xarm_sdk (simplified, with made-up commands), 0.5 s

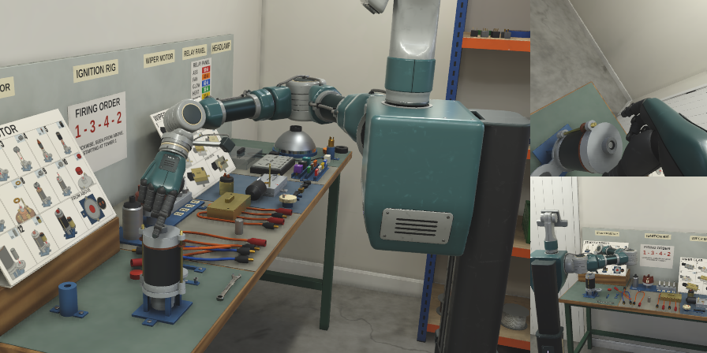R 499 -142 201, 22 2 -98, -8 100 0, 72, tips 15 -12 123, 16 106 123, 6 44 78, -10 40 66, -22 39 60. Base. Camera 158 1017 656, 11 -95 -28, -99 -13 4
arm.set_servo_cartesian([499.3, -142.3, 201.4, -179.9, 12.7, -175.4])
arm.set_gripper_position(638)
arm.move_thumb(14.9, -12.3, 123.0)
arm.move_index(15.7, 106.0, 123.5)
arm.move_middle(5.5, 43.5, 78.5)
arm.move_ring(-10.1, 40.4, 65.9)
arm.move_little(-21.7, 38.8, 59.8)
base.move(0.0, 0.0, 0.0)

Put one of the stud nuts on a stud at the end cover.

arm.set_servo_cartesian([499.3, -152.5, 219.7, -180.1, 11.9, -176.4])
arm.set_gripper_position(542)
arm.move_thumb(14.9, -3.5, 124.9)
arm.move_index(14.5, 96.9, 125.6)
arm.move_middle(6.5, 43.1, 74.6)
arm.move_little(-21.4, 38.7, 59.9)
base.move(0.1, 0.1, 0.0)
